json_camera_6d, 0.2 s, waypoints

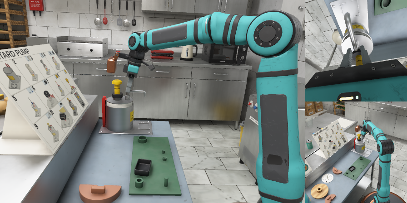R -117 -60 1031, -26 92 28, 6 31 -95, 26. Camera 469, 5 -95 -31
{"arm": {"position": [-0.117, -0.060, 1.031], "rotation": [0.964, 0.230, 0.131, 0.056, 0.308, -0.950], "gripper": 0.026}}

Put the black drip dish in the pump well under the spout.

{"arm": {"position": [-0.112, -0.096, 1.004], "rotation": [0.942, 0.249, 0.225, 0.143, 0.310, -0.940], "gripper": 0.066}}
